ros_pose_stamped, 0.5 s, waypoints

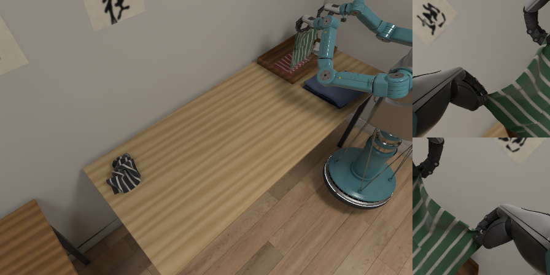R 705 -99 303, 46 5 -89, 88 10 46, 0, tips 18 41 123, 21 56 125, 4 56 125. L 703 102 310, 45 -4 -89, -89 8 -45, 0, tips 14 -43 123, 20 -56 125, 4 -54 124. Base. Camera -110 1515 1223, 48 -40 -78, -66 -76 -2
right_pose: {position: {x: 0.7051, y: -0.0992, z: 0.3027}, orientation: {x: 0.648, y: 0.724, z: 0.175, w: 0.159}}
right_gripper: {position: 0.0000}
right_thumb: {thumb_x: 0.0181, thumb_y: 0.0413, thumb_z: 0.1228}
right_index: {index_x: 0.0215, index_y: 0.0561, index_z: 0.1249}
right_middle: {middle_x: 0.0040, middle_y: 0.0556, middle_z: 0.1245}
left_pose: {position: {x: 0.7031, y: 0.1016, z: 0.3103}, orientation: {x: -0.655, y: 0.719, z: -0.171, w: 0.158}}
left_gripper: {position: 0.0000}
left_thumb: {thumb_x: 0.0145, thumb_y: -0.0431, thumb_z: 0.1226}
left_index: {index_x: 0.0202, index_y: -0.0564, index_z: 0.1252}
left_middle: {middle_x: 0.0043, middle_y: -0.0542, middle_z: 0.1238}
base: {forward: 0.0000, left: 0.0000, turn_left: 0.000}

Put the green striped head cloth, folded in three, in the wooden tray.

right_pose: {position: {x: 0.7376, y: -0.0861, z: 0.2531}, orientation: {x: 0.645, y: 0.718, z: 0.194, w: 0.175}}
right_thumb: {thumb_x: 0.0177, thumb_y: 0.0564, thumb_z: 0.1167}
right_index: {index_x: 0.0200, index_y: 0.0450, index_z: 0.1205}
right_middle: {middle_x: 0.0045, middle_y: 0.0506, middle_z: 0.1228}
left_pose: {position: {x: 0.7352, y: 0.1152, z: 0.2633}, orientation: {x: -0.651, y: 0.715, z: -0.189, w: 0.171}}
left_thumb: {thumb_x: 0.0168, thumb_y: -0.0572, thumb_z: 0.1165}
left_index: {index_x: 0.0198, index_y: -0.0439, index_z: 0.1201}
left_middle: {middle_x: 0.0047, middle_y: -0.0512, middle_z: 0.1224}
